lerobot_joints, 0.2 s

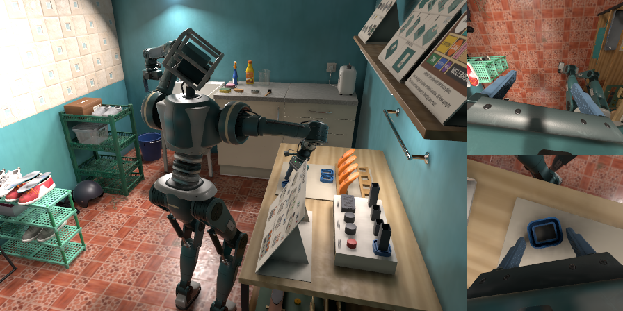R joints 82 78 -115 101 -75 67 -120, 309 -373 36, -28 29 -92, 70 71 1, 81. L joints 147 -10 110 101 35 78 106, 314 474 412, 0 0 -100, 0 -100 0, 110. Torso joints 393. Base. Camera -1076 -849 870, 78 46 -43, 49 -87 -3
{"right_j1.pos": 82.3, "right_j2.pos": 77.6, "right_j3.pos": -115.5, "right_j4.pos": 101.1, "right_j5.pos": -74.7, "right_j6.pos": 67.5, "right_j7.pos": -120.4, "right_grip.pos": 74, "left_j1.pos": 147.5, "left_j2.pos": -10.4, "left_j3.pos": 109.9, "left_j4.pos": 101.3, "left_j5.pos": 34.7, "left_j6.pos": 78.3, "left_j7.pos": 105.8, "left_grip.pos": 100, "t1.pos": 392.5, "forward.pos": 0.0, "left.pos": 0.0, "turn_left.pos": 0.0}

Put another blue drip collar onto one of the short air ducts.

{"right_j1.pos": 81.0, "right_j2.pos": 76.7, "right_j3.pos": -115.8, "right_j4.pos": 100.1, "right_j5.pos": -74.7, "right_j6.pos": 66.0, "right_j7.pos": -120.9, "right_grip.pos": 74, "left_j1.pos": 147.5, "left_j2.pos": -10.5, "left_j3.pos": 109.9, "left_j4.pos": 101.3, "left_j5.pos": 34.7, "left_j6.pos": 78.3, "left_j7.pos": 105.8, "left_grip.pos": 100, "t1.pos": 392.6, "forward.pos": 0.2, "left.pos": 0.1, "turn_left.pos": 0.0}
